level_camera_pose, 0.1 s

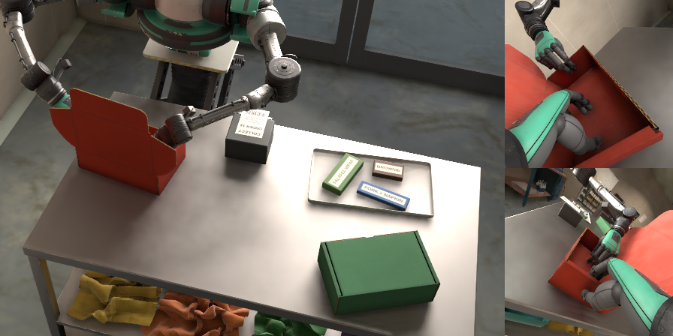R -371 1424 1433, 21 97 -11, 90 -23 -38, 5, tips 16 41 123, 24 61 126, 6 62 125, -10 43 55, -22 42 50. L -211 1457 1351, -1 100 -1, 93 0 -38, 52, tips 15 -13 124, 24 -81 125, 7 -80 125, -10 -41 66, -21 -39 60. Base. Camera 1474, 4 73 68, 100 -5 0
R407856608521597489590477462005t500500500i500500500m500500500r500500500l500500500 L447864588499600499593500462052t500500500i500500500m500500500r500500500l500500500 B500500500

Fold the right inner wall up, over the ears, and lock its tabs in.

R408859608520598491590478462000t500506498i499494498m500496499r500500501l501499501 L447867587500600499592500462054t501500500i501498500m500499500r500500499l501500500
